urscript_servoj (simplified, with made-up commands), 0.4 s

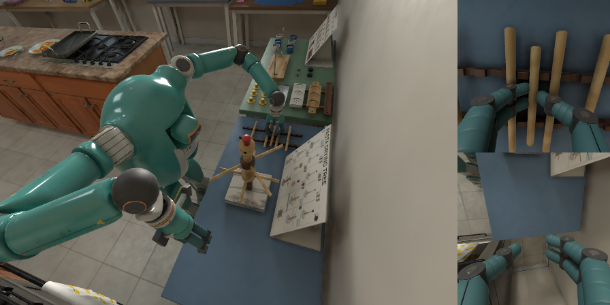R joints 133 109 -102 116 109 -92 33, 366 -402 379, 18 1 -98, 98 0 18, 34, tips 0 -26 146, 12 25 146, -12 25 147. L joints 64 71 -75 96 -98 67 42, 443 337 23, -1 -1 -100, 100 2 -1, 6, tips 0 11 144, 12 -12 145, -12 -12 145. Torso joints 478. Base. Camera 549 -512 902, -27 58 -77, 95 31 -10
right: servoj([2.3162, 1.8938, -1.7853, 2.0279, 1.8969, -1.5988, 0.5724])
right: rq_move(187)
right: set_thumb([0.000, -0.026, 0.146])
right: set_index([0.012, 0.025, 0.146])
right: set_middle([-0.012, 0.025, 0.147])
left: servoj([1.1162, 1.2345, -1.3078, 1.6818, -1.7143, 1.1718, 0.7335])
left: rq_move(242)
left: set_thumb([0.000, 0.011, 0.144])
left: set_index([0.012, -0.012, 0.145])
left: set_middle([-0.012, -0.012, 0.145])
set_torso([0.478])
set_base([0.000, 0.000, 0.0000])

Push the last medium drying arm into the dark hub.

right: servoj([2.3183, 1.8963, -1.7837, 2.0289, 1.8972, -1.6008, 0.5720])
right: rq_move(188)
right: set_index([0.012, 0.024, 0.146])
right: set_middle([-0.012, 0.024, 0.147])
left: servoj([1.1342, 1.2691, -1.2926, 1.7349, -1.7034, 1.1987, 0.7601])
left: rq_move(255)
left: set_thumb([0.000, 0.001, 0.140])
left: set_index([0.012, -0.004, 0.143])
left: set_middle([-0.012, -0.004, 0.143])
set_base([0.000, 0.000, 0.0002])
